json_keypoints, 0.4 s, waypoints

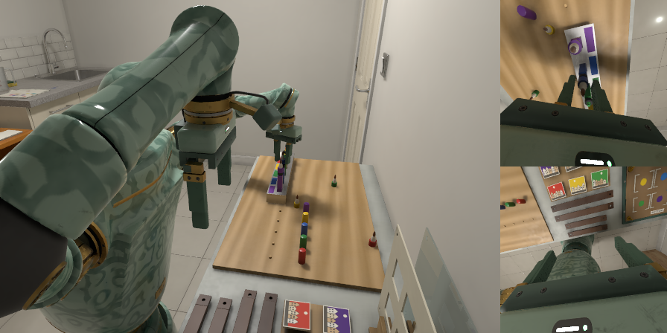R 377 -164 341, 0 0 -100, 0 -100 0, 110. L 423 446 134, 0 0 -100, -91 42 0, 30. Base. Camera 512 -562 590, -18 88 -43, 98 19 -1
{"right": {"points": [377.6, -164.3, 461.3, 377.4, -99.3, 341.3, 377.4, -229.3, 341.3]}, "left": {"points": [423.3, 446.3, 254.2, 400.4, 456.4, 134.2, 446.0, 435.3, 134.2]}, "base": [0.0, 0.0, 0.000]}

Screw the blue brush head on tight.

{"right": {"points": [377.7, -164.4, 461.2, 377.5, -99.4, 341.3, 377.5, -229.4, 341.2]}, "left": {"points": [422.8, 446.2, 253.3, 408.1, 452.9, 133.2, 438.2, 438.7, 133.4]}, "base": [0.0, 0.1, 0.000]}
